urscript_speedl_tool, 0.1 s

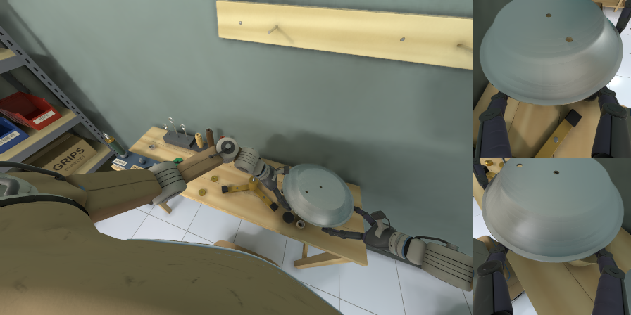R 365 574 164, -36 71 61, 86 0 51, 126, tips 0 -75 146, 0 74 147. L 196 574 276, 70 71 -9, -12 0 -99, 126, tips 0 75 146, 0 -74 147. Base. Head 21 53. Camera 681, 0 80 60, 100 0 0

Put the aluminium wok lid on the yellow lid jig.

speedl(in_tool([-0.003, -0.003, -0.005, 0.00, 0.00, 0.00]), a=5) # right
rq_move(0) # right
set_thumb([0.000, 0.000, 0.000]) # right
set_index([0.000, 0.000, 0.000]) # right
speedl(in_tool([0.003, 0.006, -0.001, 0.00, 0.00, 0.00]), a=5) # left
rq_move(0) # left
set_thumb([0.000, 0.000, 0.000]) # left
set_index([0.000, 0.000, 0.000]) # left
set_base([0.003, 0.044, 0.00])
set_head([0.00, 0.00])
